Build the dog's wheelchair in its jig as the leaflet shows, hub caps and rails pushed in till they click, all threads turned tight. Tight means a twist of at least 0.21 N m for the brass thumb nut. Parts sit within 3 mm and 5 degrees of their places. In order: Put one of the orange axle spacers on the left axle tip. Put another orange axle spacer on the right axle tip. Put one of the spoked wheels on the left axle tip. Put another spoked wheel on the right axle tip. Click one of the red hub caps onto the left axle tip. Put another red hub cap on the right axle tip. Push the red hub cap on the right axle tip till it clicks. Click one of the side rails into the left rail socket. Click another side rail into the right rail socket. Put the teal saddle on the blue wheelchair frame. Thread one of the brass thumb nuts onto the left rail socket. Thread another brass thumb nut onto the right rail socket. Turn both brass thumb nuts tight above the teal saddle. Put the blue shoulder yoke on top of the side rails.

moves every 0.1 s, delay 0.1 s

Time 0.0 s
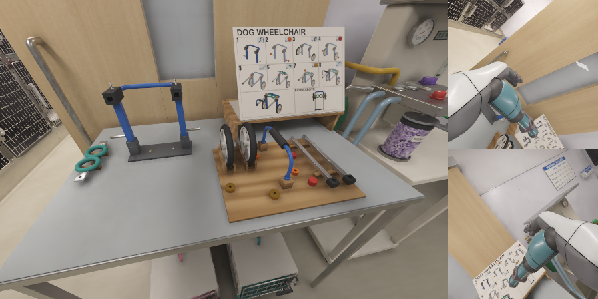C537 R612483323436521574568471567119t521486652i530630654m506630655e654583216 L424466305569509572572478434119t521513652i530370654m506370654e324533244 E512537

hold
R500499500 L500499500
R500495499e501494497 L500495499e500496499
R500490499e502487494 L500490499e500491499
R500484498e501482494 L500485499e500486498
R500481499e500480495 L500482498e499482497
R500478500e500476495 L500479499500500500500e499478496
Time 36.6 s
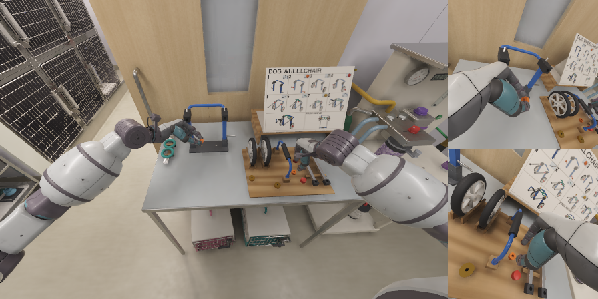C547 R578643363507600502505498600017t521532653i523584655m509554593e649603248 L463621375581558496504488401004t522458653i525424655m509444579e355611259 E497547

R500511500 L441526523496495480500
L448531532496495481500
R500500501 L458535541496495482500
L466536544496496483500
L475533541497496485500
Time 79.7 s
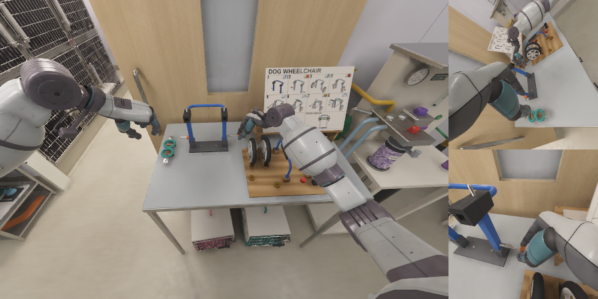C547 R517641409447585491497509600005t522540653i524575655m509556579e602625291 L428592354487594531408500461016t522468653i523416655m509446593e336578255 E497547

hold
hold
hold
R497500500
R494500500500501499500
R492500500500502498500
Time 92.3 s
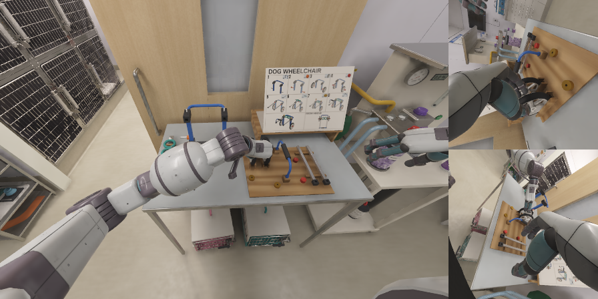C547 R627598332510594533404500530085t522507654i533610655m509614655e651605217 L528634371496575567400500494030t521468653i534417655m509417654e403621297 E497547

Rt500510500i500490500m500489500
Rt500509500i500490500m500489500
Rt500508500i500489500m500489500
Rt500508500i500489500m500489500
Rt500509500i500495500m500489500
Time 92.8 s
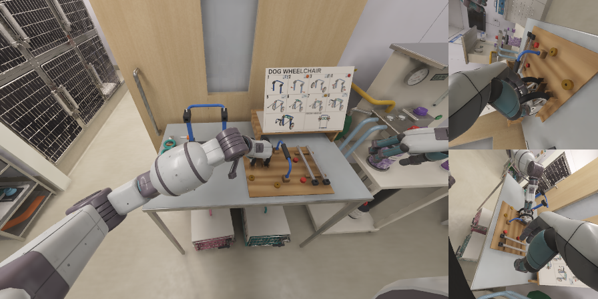C547 R627598332510594533404500530053t522522654i533593655m509596655e651605217 L528634371496575567400500494030t521468653i534417655m509417654e403621297 E497547

Rt500509500i500495500m500495500
Rt500503500i500496500m500495500
Ri500499500m500499500
Rt500505499i500497499m500496499 Lt500497500i500501500m500502500
Rt500501500i500499500m500499500 Lt500494500i500505500m500505500
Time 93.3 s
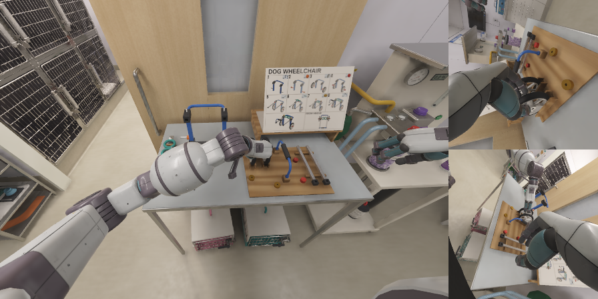C547 R627598332510594533404500530034t522530654i533584655m509586655e651605217 L528634371496574567400500494030t521468653i534417655m509417654e403621297 E497547

Rt500507498i500495499m500496499 Lt500494500
Rt499500500i500501500m500499500 Lt500495500i500505500m500505500
Ri500501500 Lt500495500i500505500m500505500
Lt500495500i500505500m500505500
Rt500499500 Lt500500499i500505500m500502500
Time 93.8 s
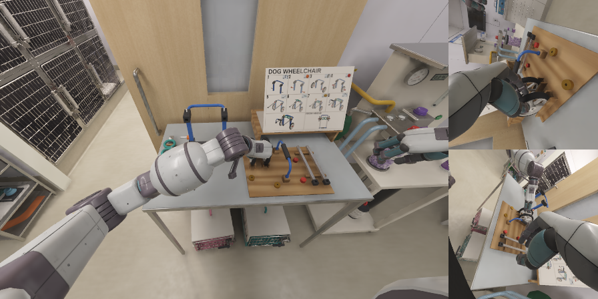C547 R627598332510594533404500530028t521534653i533583654m509583654e651605217 L528634371496574567400500494017t521460654i534423655m509423655e403621297 E497547

Lt500493498i500502499m500502499
Lt502482494i499507497m499507496
Lt503472490i498511495m499511494
R499500500 L500499500t503471489i497513495m499513494
R493502502501499500500 L500492500
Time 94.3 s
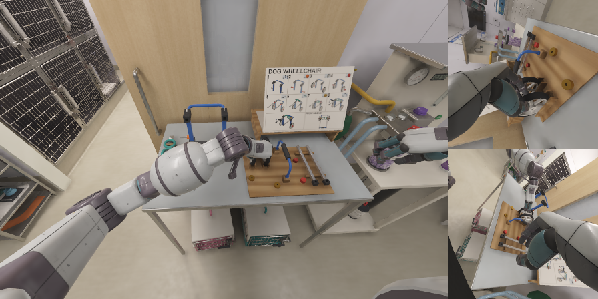C547 R627598332510594533404500530029t521533653i533583654m509583654e651605217 L528634371496575567400500494012t522458653i534425654m509425654e403621297 E497547

R484505506502498500500 L500484500t503473490
R473508510504496499500 L500476500
R463512513505495499500 L498472500
R453515517507494499500 L488470499
R445517519508493500500 L474471499
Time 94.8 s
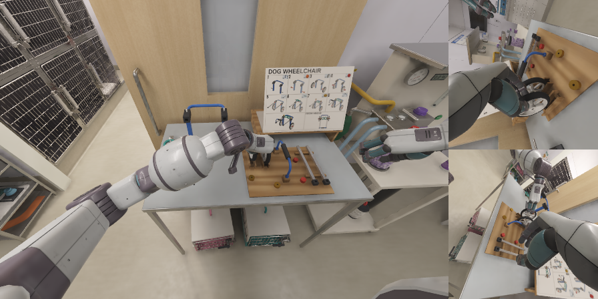C547 R616601336509592538403500525029t521533653i533583654m509583654e650606219 L527625371496575567400500495012t521458653i533425654m509425654e403618301 E497547

R441518520508493499500 L456482498
R440518521508493499500 L443492498
R439518521509493500500 L437498497
R440518521509492500500e486518524 L437499497
R441518521509492500500e483520527 L438500497
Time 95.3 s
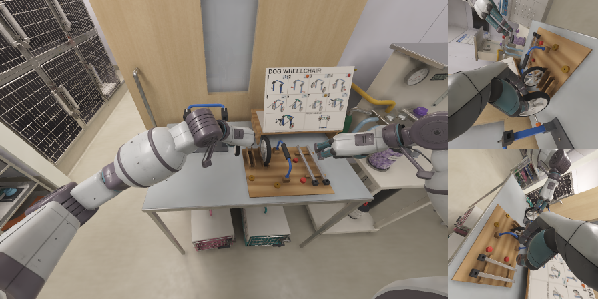C547 R587610347506586550401499513030t521533653i533583654m509583654e647611227 L505617370496574567400500494012t521458653i533425654m509425654e383610294 E497547

R441519522509492500500e479522528 L438499498
R441519522509493499500e475524529 L437498498
R443518521508493499500e472525528 L437499498
R451518519507494500500e473523524 L437500497
R463516519506495500500e477519519 L438498497
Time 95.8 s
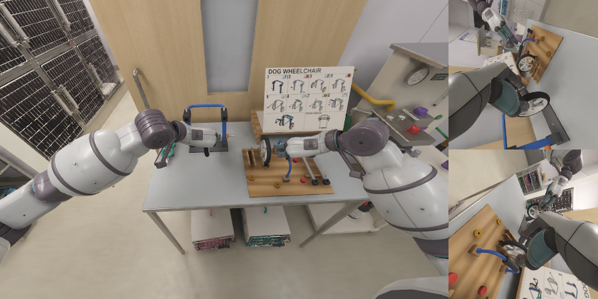C547 R556620358500578563400500500030t521533653i533583654m509583654e636622242 L472616368496574567400500495012t521458653i533425654m509425654e356599275 E497547

R479516516e483513512 L438499497500499501500
R491512512e490508507 L439499501
R498507507e495503502 L443501512
R500505502500499500500e498502500 L450509525
Re500500499 L466510541
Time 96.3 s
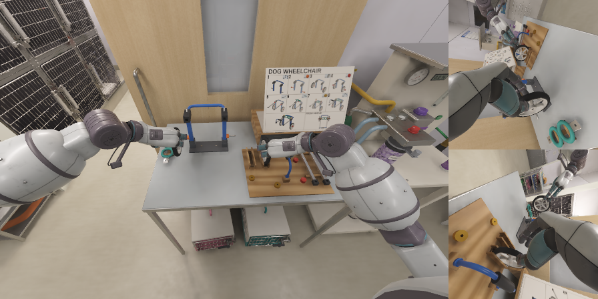C547 R545626366497575567400500495030t521533653i533583654m509583654e628628248 L440616368495574567400499494012t521458653i533425654m509425654e337582255 E497547

L481516549
L493515548
L498513539
L504511523
L508509510
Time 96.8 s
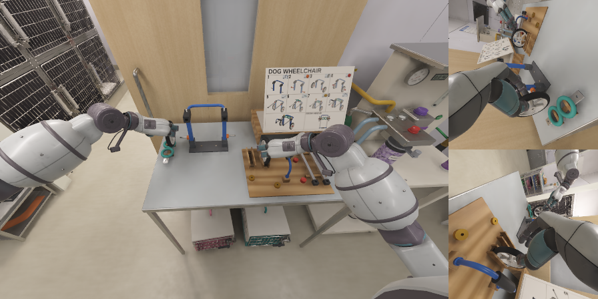C547 R545626366497574567400500495030t521533653i533583654m509583654e628628248 L429623391496575566400499494012t521458653i533425654m509425654e344587265 E497547

L507506502
hold
hold
hold
hold
